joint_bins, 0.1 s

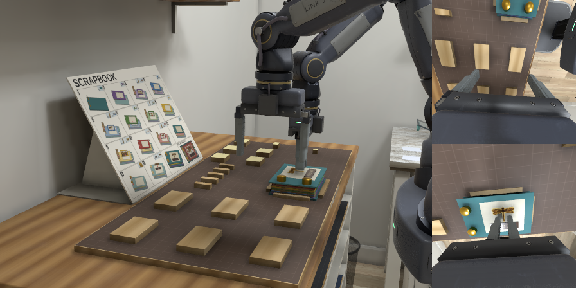R joints -38 34 -10 107 -16 50 41, 393 -30 66, 0 0 -100, 1 -100 0, 15. L joints 8 15 21 106 -27 67 -64, 411 203 144, 0 0 -100, -100 -1 0, 110. Torso joints 495. Base. Camera 190 1128 374, 33 -92 -22, -94 -34 1

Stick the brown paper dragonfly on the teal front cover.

129 130 128 125 128 129 127 0 128 128 128 128 128 128 128 255 128 128 128 128
